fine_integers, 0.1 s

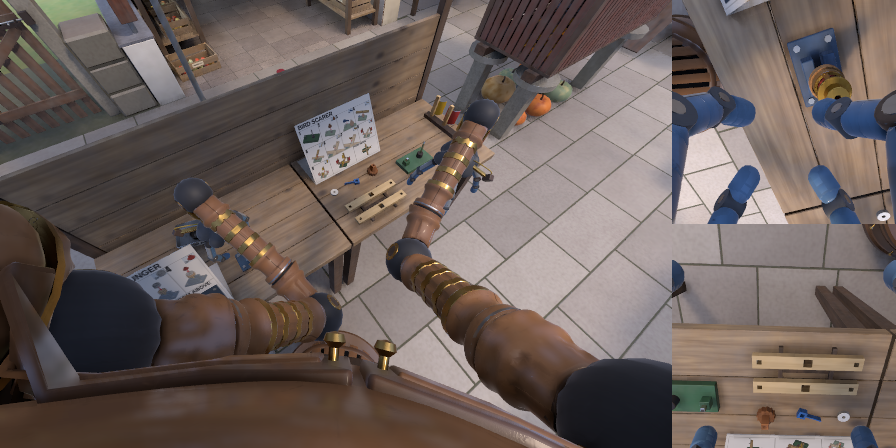R 717 -270 331, 0 0 -100, 0 100 0, 195, tips 0 -110 179, 109 0 179, 0 109 179, -109 0 179. L 411 399 272, 2 0 -100, 34 94 1, 70, tips 0 44 179, 45 0 179, 0 -45 179, -45 0 179. Base. Camera 102 9 1056, 48 8 -87, 16 -99 0
71735,-27010,33066,18,-31411,15,19540,0,-10961,17892,10937,2,17900,0,10941,17898,-10938,2,17899,41069,39897,27219,5352,30805,75,6952,0,4443,17865,4453,-27,17878,-3,-4469,17878,-4478,25,17875,0,0,0

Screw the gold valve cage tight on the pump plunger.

71782,-26929,33079,21,-31412,24,19540,0,-10955,17894,10935,2,17900,0,10935,17900,-10935,2,17900,40382,39658,27482,5356,30945,7,6957,0,4452,17863,4558,-52,17865,3,-4478,17872,-4484,17,17870,-6,6,3
